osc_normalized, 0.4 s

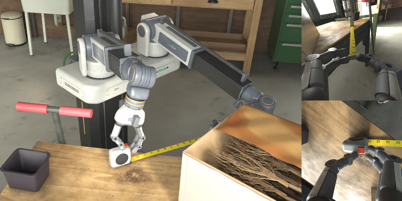R 528 -456 978, -9 -28 -96, 30 91 -29, 21, tips 0 7 139, 12 46 147, -12 43 147. L 635 -108 918, -29 -93 -21, -92 33 -21, 15, tips 0 18 130, 12 -16 129, -12 -12 133. Camera 1199 -1005 1665, -61 61 -51, 70 71 2

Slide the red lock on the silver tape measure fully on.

[0.000, 0.000, 0.000, 0.000, 0.000, 0.000, 0.94, 0.000, -0.013, -0.027, 0.000, 0.000, 0.000, 0.000, 0.000, 0.000, 0.000, 0.000, 0.000, 0.000, 0.000, 0.000, 0.99, 0.000, 0.000, 0.000, 0.000, 0.000, 0.000, 0.000, 0.006, -0.008]
